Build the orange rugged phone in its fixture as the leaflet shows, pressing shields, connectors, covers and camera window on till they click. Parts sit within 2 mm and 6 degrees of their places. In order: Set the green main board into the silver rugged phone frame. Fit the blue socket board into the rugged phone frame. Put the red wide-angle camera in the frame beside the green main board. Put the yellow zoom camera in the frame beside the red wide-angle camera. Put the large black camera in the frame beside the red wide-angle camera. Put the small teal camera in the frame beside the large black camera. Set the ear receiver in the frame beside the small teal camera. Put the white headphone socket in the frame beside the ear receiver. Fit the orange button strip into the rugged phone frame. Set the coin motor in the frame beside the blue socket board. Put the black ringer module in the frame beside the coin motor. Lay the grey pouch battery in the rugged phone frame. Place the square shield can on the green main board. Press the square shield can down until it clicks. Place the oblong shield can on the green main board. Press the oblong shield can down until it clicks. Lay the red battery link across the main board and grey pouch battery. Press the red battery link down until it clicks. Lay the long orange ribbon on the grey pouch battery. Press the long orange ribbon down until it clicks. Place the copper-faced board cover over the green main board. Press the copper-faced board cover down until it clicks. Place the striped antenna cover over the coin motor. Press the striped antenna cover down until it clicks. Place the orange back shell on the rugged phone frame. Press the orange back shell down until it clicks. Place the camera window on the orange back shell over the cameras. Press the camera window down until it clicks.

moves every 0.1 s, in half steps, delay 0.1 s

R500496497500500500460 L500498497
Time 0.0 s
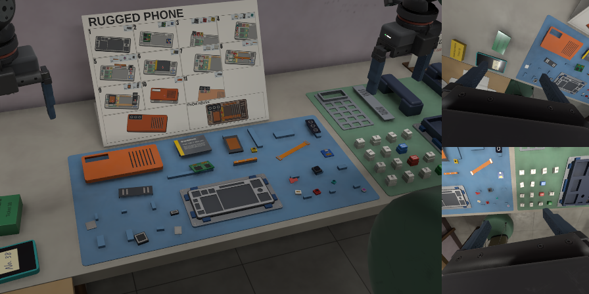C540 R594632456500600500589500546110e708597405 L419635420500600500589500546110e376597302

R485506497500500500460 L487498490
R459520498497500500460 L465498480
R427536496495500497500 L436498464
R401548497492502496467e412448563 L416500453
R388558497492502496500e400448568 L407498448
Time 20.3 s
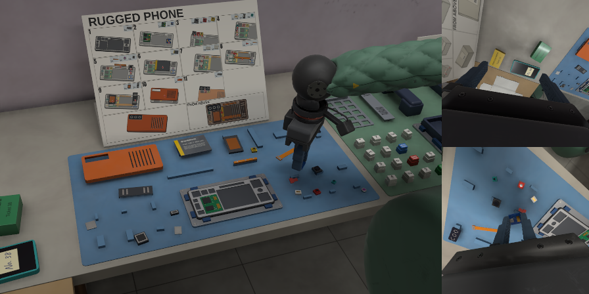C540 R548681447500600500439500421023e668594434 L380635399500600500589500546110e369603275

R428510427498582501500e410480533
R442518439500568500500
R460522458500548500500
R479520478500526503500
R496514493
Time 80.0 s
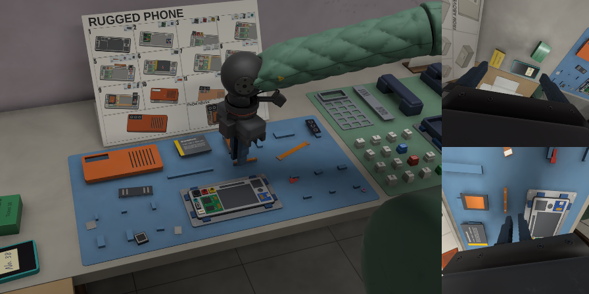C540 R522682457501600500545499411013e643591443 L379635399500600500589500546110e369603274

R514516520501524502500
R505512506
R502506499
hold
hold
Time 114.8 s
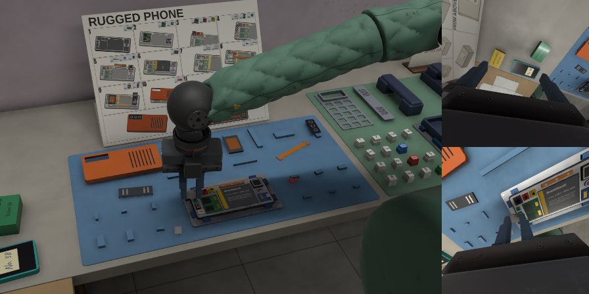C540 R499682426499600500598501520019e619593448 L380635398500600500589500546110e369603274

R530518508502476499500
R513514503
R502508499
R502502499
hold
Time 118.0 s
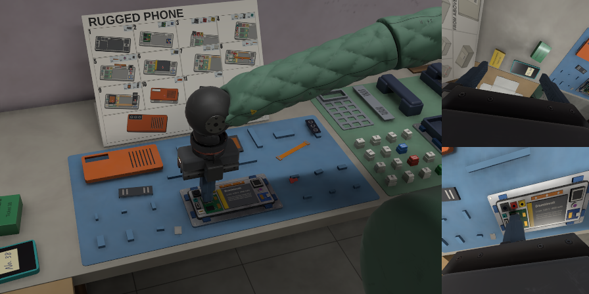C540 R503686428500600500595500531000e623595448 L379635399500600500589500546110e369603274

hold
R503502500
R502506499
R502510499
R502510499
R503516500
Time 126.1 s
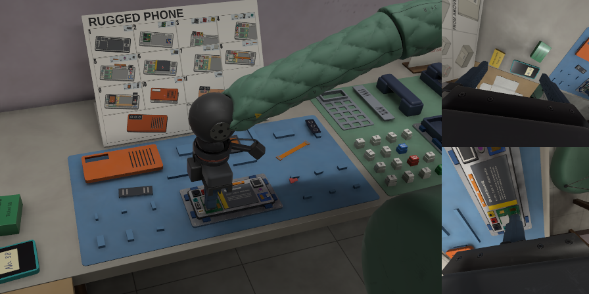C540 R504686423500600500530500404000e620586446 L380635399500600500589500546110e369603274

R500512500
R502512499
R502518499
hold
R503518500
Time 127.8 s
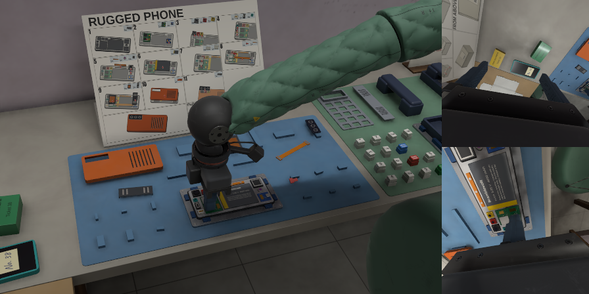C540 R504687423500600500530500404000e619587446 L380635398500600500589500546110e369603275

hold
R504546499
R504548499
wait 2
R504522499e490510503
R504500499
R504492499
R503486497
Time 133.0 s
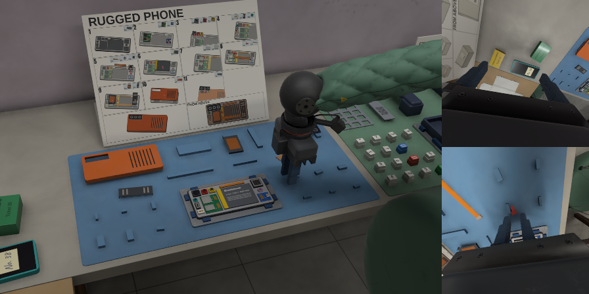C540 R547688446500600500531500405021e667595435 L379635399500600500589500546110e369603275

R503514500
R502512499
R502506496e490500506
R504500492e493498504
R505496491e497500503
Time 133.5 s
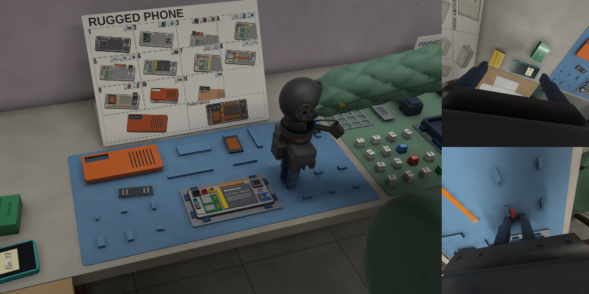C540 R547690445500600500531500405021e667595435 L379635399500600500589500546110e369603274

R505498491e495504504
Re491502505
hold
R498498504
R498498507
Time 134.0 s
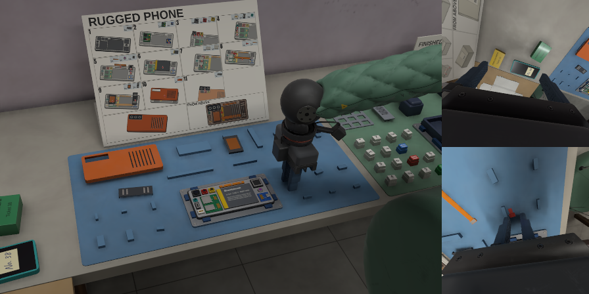C540 R547690445500600500531500405021e667595435 L379635399500600500589500546110e369603275

R499498506
hold
hold
hold
R503498497501490502500
R505500496498480501500
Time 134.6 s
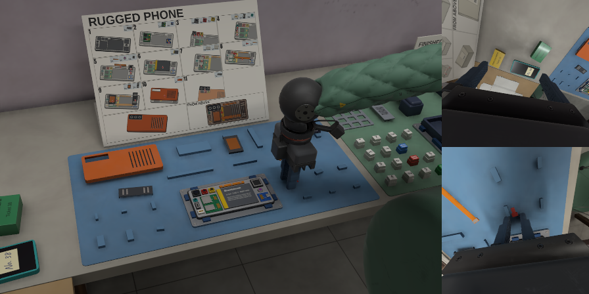C540 R547690446500600500531500405021e667596435 L379635399500600500589500546110e369603274

R506500498498484501500
R504498499
hold
hold
R502498499500500500488
hold
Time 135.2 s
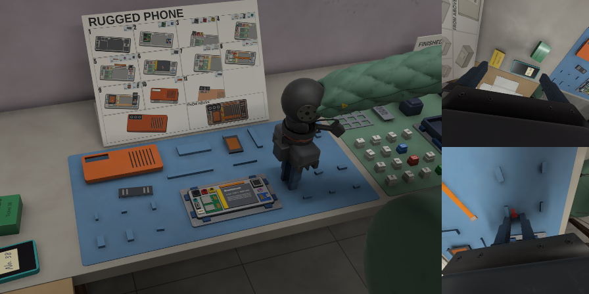C540 R548691445500600500540500408021e668596435 L379635399500600500589500546110e369603274

hold
hold
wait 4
R502490499
R497478497
R478462490
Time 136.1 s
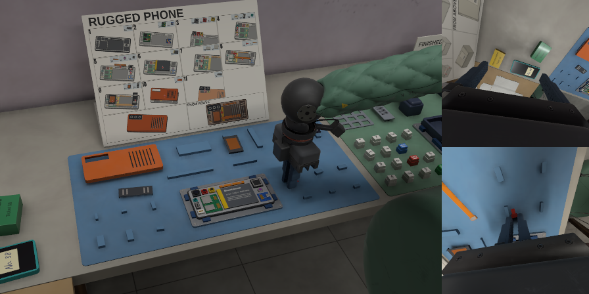C540 R547689445500600500540500408011e668596435 L379635399500600500589500546110e369603275

R455454480500502500500e448468515
R427460472502506499500e417464525
R407472463500506500500e394470532
R400488458500506500500e385480534
R397494458500508500500e379482530
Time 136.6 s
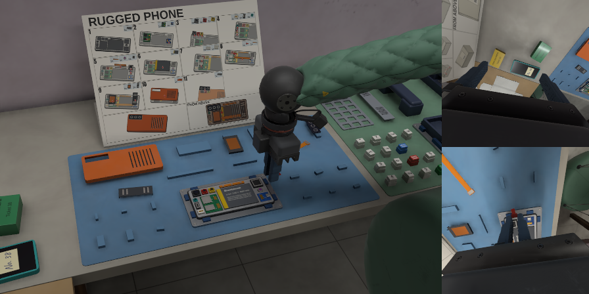C540 R531681439500600500536500407011e648587440 L379635399500600500589500546110e369603275

R401500460500508500500e384492527
R407506460498506501500e387498521
R425512469500506503500
R448516478501504502500
R475516489
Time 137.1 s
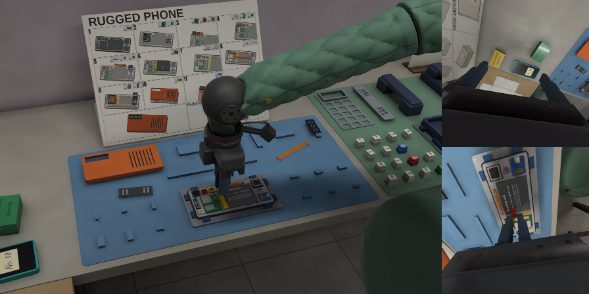C540 R507683430500600500530500405011e624585445 L379635399500600500589500546110e369603275

R493514495
hold
hold
hold
hold
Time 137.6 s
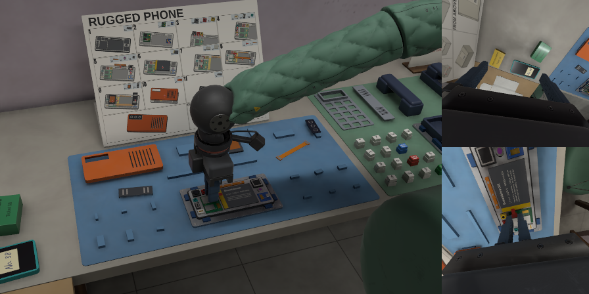C540 R505686429500600500530500405011e622586445 L379635399500600500589500546110e369603274

R502500499
hold
R503502497
hold
R502500499
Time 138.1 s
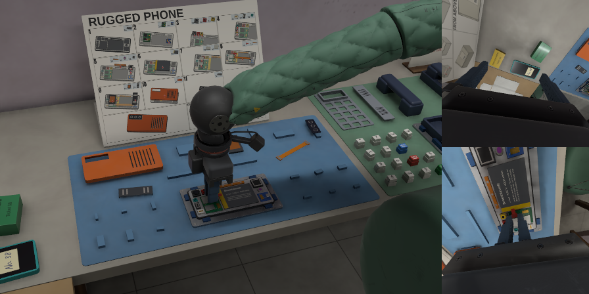C540 R505686429500600500530500405011e622587446 L379635399500600500589500546110e369603274

R502498499500500500504
hold
hold
hold
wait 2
R503492500
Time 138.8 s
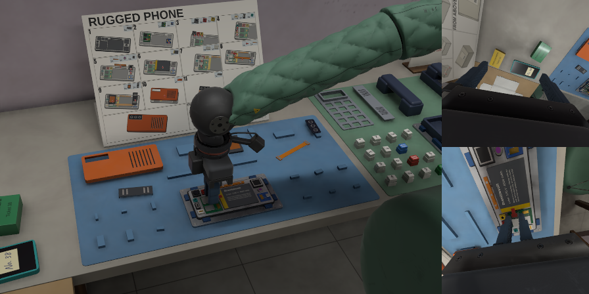C540 R505687429500600500530500405015e622587446 L379635399500600500589500546110e369603274

R503488500
R510490502
R515494503
hold
R506498501
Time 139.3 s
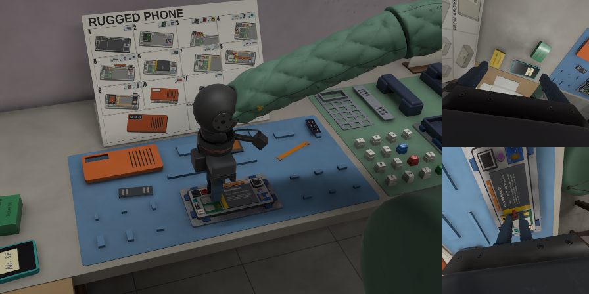C540 R507685429500600500530500405015e624586445 L379635399500600500589500546110e369603274

hold
R503498500500500500485
hold
hold
hold
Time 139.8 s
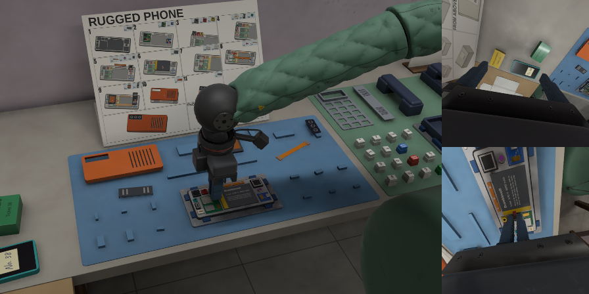C540 R507685430500600500530500405000e625587445 L379635399500600500589500546110e369603274

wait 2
R502500499
R502502499
R502506499
R502508499
R504510499
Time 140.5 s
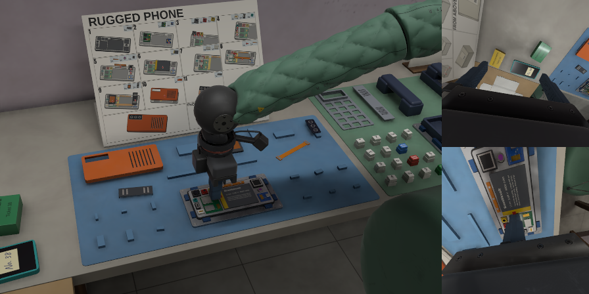C540 R507686430501600500530500405000e624587446 L379635399500600500589500546110e369603274

R504512499e487506503
R504514499e485512504
R503514497e488512505
hold
hold
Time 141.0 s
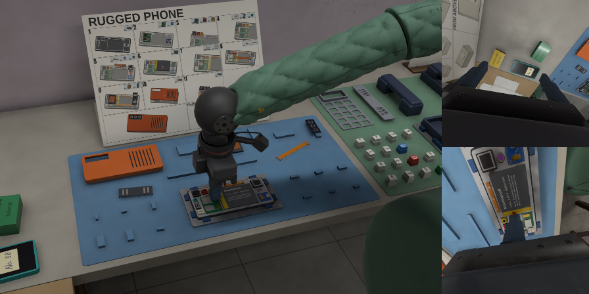C540 R507687430500600500530500405000e624587445 L379635398500600500589500546110e369603275

hold
R503504497
R503496497
R503486497
R507478502
R523472518501496502500
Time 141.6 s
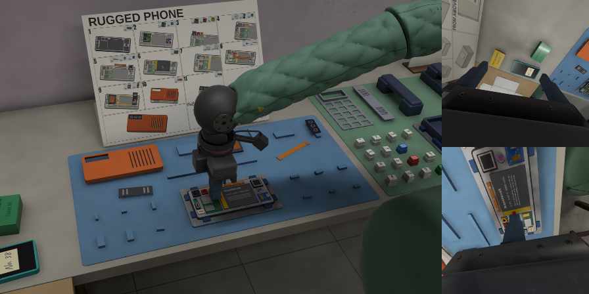C540 R507685430501600500530500405000e625586445 L379635399500600500589500546110e369603275

R544474537501490502519
R566480560500484500500e567510493
R583484577500482500500e580518490
R589490585500480500500e586524488
R590496583500480500500e582528486
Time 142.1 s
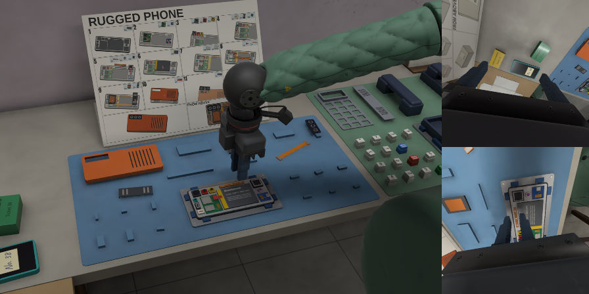C540 R524680446500600500543500410019e645588442 L380635399500600500589500546110e369603275

R592498585500480500500e575528484
R589498585500480500500e570528484
R592506585500480500500e562534484
R589516582500480500500e555534485
R569526564502484499500
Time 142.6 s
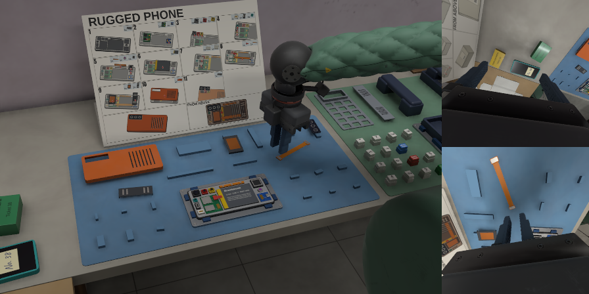C540 R547682468499600499559500419019e666595436 L379635398500600500589500546110e369603274

R548532546502488499500
R524526522
R508516506
R502506499
hold
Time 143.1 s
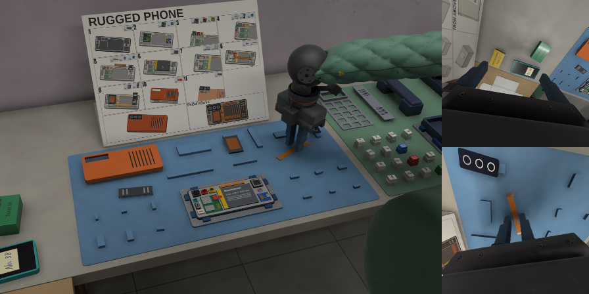C540 R554688474500600500563500422019e670599435 L380635399500600500589500546110e369603274

hold
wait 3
R499496498
hold
hold
hold
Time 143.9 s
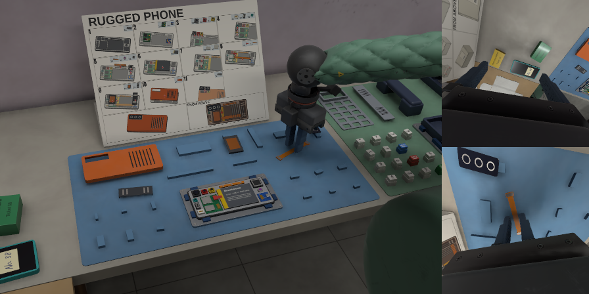C540 R553688474500600500563500422019e670599435 L380635399500600500589500546110e369603274

R500506497
R500512497
R502512499
R502506499
R502500499
hold
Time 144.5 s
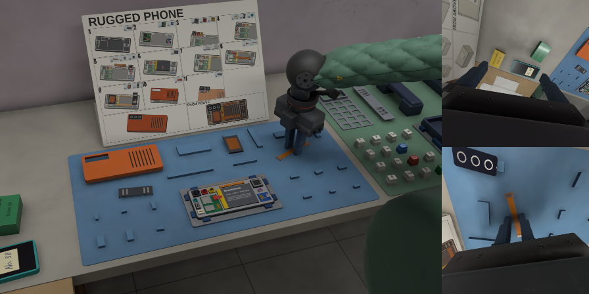C540 R553691474500600500563500422019e669600435 L380635399500600500589500546110e369603274

R502498499500500500490
hold
hold
hold
hold
R502498499500500500497
R502498499500500500506
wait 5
R502490499
R499478496
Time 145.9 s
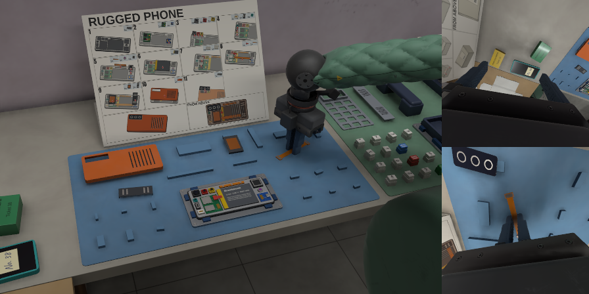C540 R553691474500600500563500422010e669600435 L380635399500600500589500546110e369603274

R486464477500504500500e483482504
R473456458500510500500e474474506
R453458435500516500500e461474512
R442468418500518500500e453476516
R440484412498520501500e443480519
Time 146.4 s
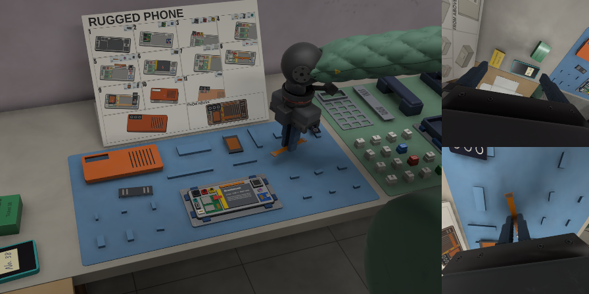C540 R546682464500600500556500417010e664594436 L380635398500600500589500546110e369603274

R440494412498520501500e437486521
R437496409498520501500e433484522
R437498409498520501500e427484522
R438502411500522503500e423486520
R441510414501520502500e420488520
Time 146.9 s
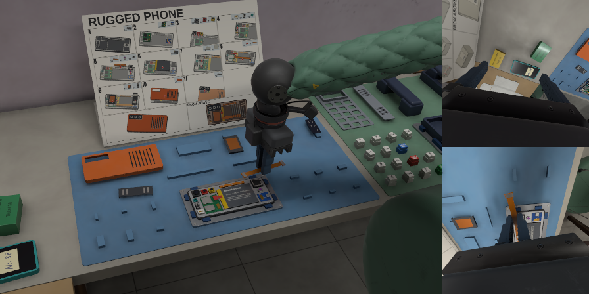C540 R529681441500600500540500408010e648588441 L379635399500600500589500546110e369603274

R454516432500516500500
R466520450498512501500
R487518475
R498514491
hold
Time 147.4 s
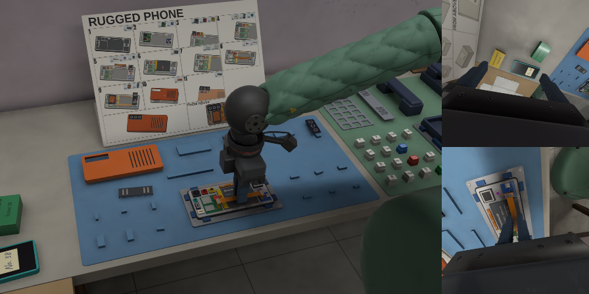C540 R519685427499600500530500405010e638588443 L379635399500600500589500546110e369603275

R503500500
hold
hold
hold
hold
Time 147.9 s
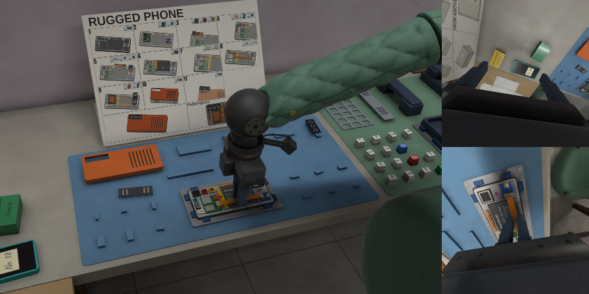C540 R519686428499600500530500405010e638588443 L379635399500600500589500546110e369603274

hold
R503498500
hold
R504498499
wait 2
R503500500502500499500
R503502500500500497500
hold
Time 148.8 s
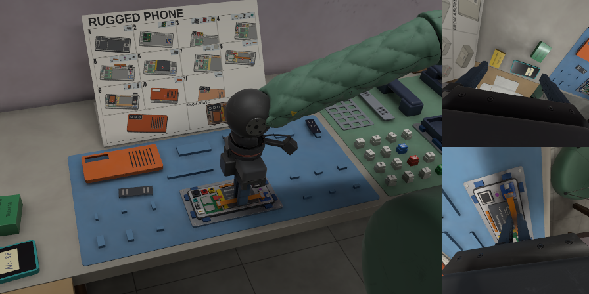C540 R520687428500600500530500405010e638588444 L379635399500600500589500546110e369603274

R502500499
R503500497
R503500497500500500510
R503498500500500500504
hold
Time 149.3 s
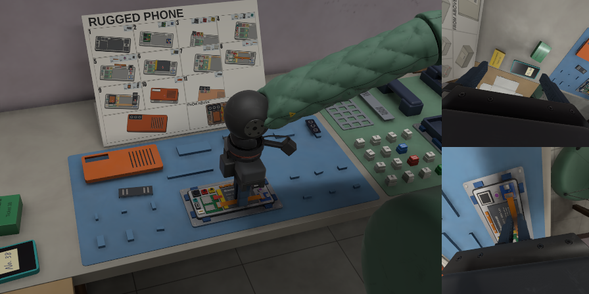C540 R520687428500600500530500405012e637588444 L379635399500600500589500546110e369603274

hold
hold
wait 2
R502492499
R496486495
R470486489e455492506
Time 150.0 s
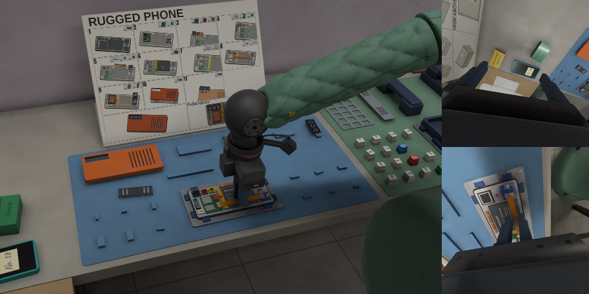C540 R519686428500600500530500405014e637588444 L379635399500600500589500546110e369603274

R446494480e428492511
R455498483
hold
R502496499501500502500
R507496499501500502486
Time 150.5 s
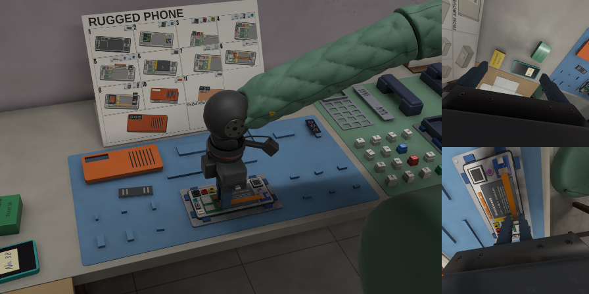C540 R511686425501600500530500405014e628586445 L379635399500600500589500546110e369603275

hold
R500498500
hold
hold
R504500499
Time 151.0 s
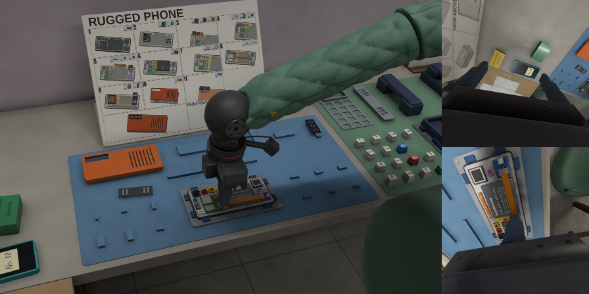C540 R511685425500600500530500405000e628586445 L379635399500600500589500546110e369603274

R504504499
R502514499
R502524499
R502530499
R503540500
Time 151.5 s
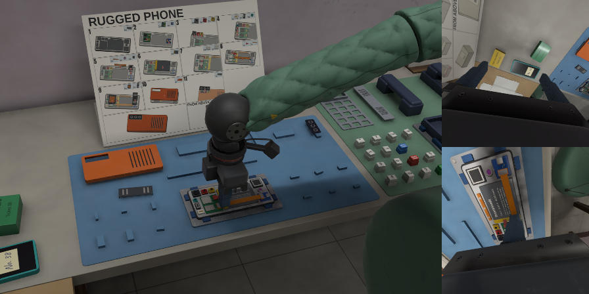C540 R511687425500600501530501405000e628587445 L380634398500600500589500546110e369603275

R504540499
R504540499
hold
hold
R504518499
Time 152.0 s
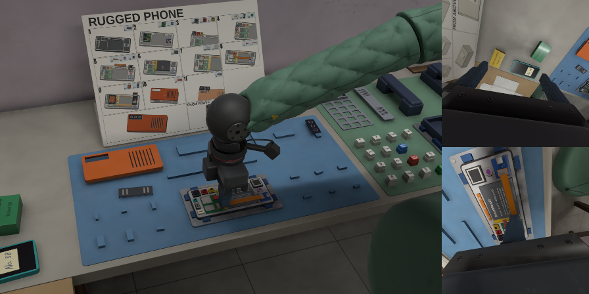C540 R511687425499600500530501405000e628588445 L380635398500600500589500546110e369603275

R504498499
R504486499e490492498
R504476502
R506470523503500500500
R510470552504500502540
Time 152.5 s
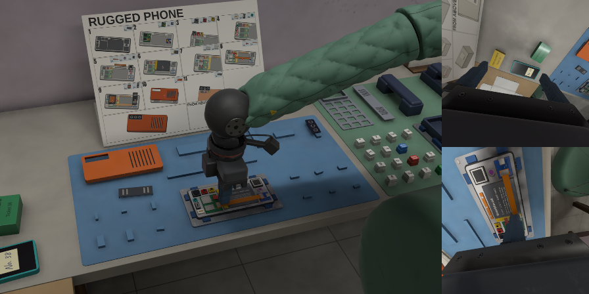C540 R512684427500600500530500405000e630586444 L379635399500600500589500546110e369603275

R513478588505500503540
R515488612507502502540e521512500
R516496619507502502540e514512501
R515496621508502504531e513514503
R516500619508502504500e509520505
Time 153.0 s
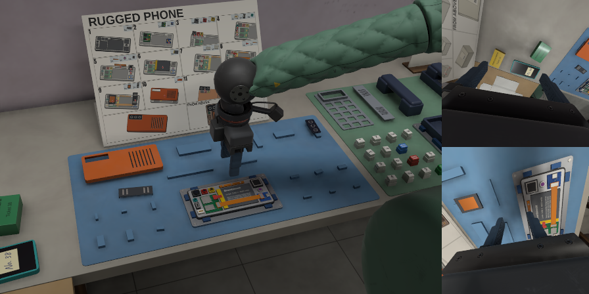C540 R515681455498600506529506404061e637587443 L379635399500600500589500546110e369603274

R517504616508502504500e501524507
R514512595507500502500
R510518565507500502500
R505518535
R502512512
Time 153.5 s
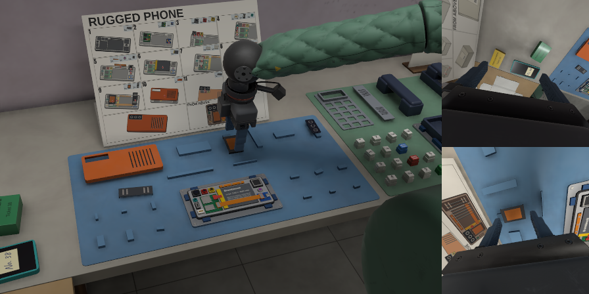C540 R518685476496599511528511405061e639592444 L379635399500600500589500546110e369603274

R502506499
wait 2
R503498500
R503500500
R500508500
R500516500
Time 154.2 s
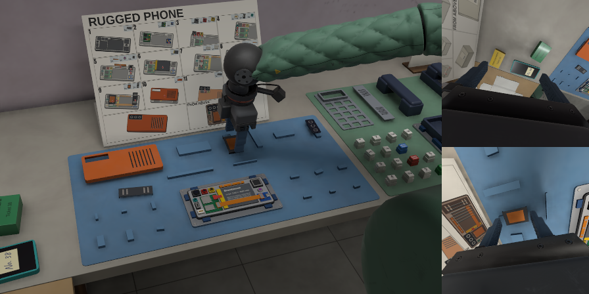C540 R518686476496599511528512405061e638593445 L379635399500600500589500546110e369603274

R502516499
R503508500
hold
hold
R502496499499500498489
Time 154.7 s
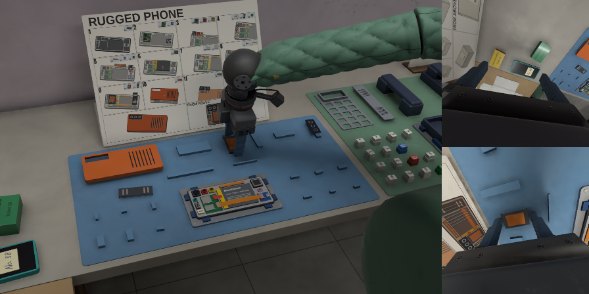C540 R518689476496599511528512405061e638594445 L379635399500600500589500546110e369603274

hold
R502498499
hold
hold
R502498499501500502496
hold
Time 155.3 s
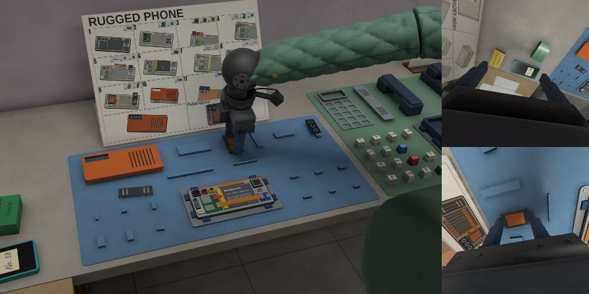C540 R518689476497599510528511405053e638594445 L379635399500600500589500546110e369603274

hold
R503490497
R502480493
R497464471497500500500e489486499
R489456444496500498500e480478498
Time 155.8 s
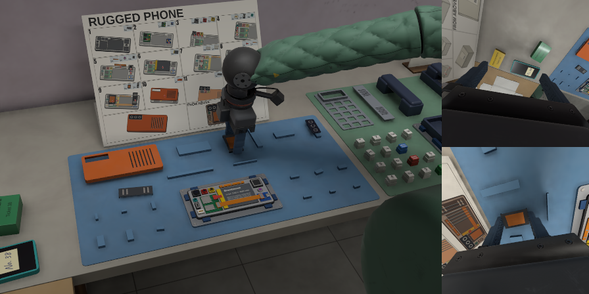C540 R517687475496599511528511405053e638592445 L379635399500600500589500546110e369603274

R481460412495498497500e473478499
R474476391493498498500e467484501
R472490380492498496500e457490505
R472496380492498496500e453492506
R474502378490498498500e448496507
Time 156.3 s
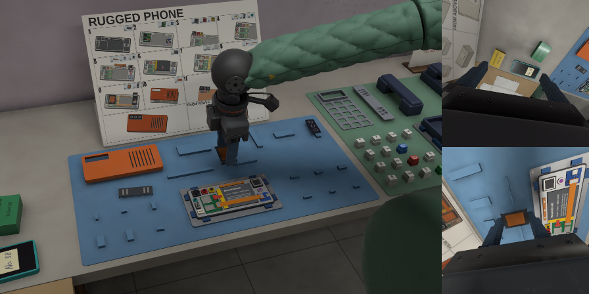C540 R511680450499600506529506405053e631586444 L379635398500600500589500546110e369603274

R475506386492498499500e448498507
R479514403493498498500
R485520432
R495520465
R501514489498500501500
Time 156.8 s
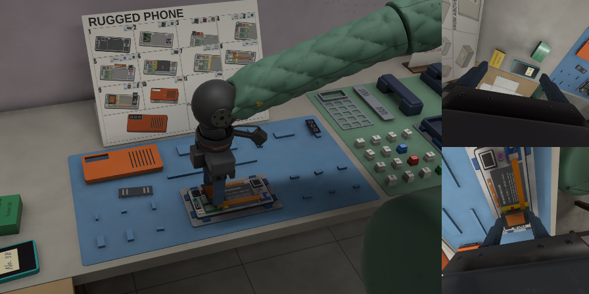C540 R505684426501600501531500405053e622585445 L379635399500600500589500546110e369603275

R504506499
hold
hold
hold
hold
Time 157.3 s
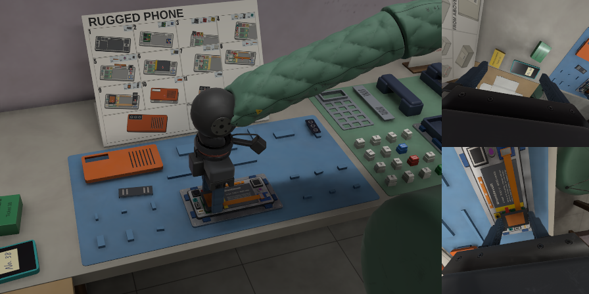C540 R505685426500600500531500405053e622586445 L379635399500600500589500546110e369603274

hold
R502502499
R502504499499500498500
R502504499
R501502502
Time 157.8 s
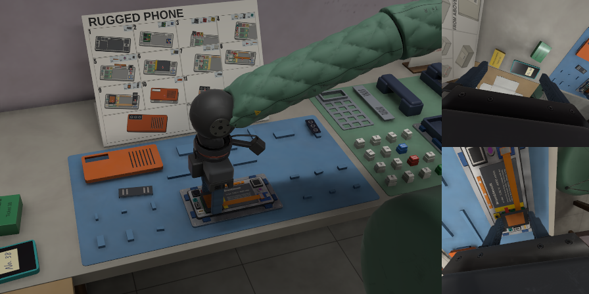C540 R505686426501600499531499405053e621586446 L379635399500600500589500546110e369603274

hold
R503498500500500500510
R502498499500500500504
hold
hold
